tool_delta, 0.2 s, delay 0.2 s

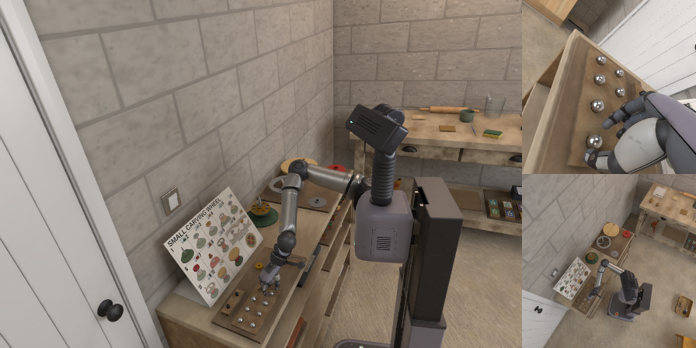R -64 938 840, 0 100 0, -84 0 -54, 18, tips 13 18 104, 13 61 105, 5 37 62, -8 34 55. Base. Camera 976, -5 47 88, 99 11 0

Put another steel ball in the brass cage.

R498500503500500500498t500502500i499498500m500500500r500500499 B500500500
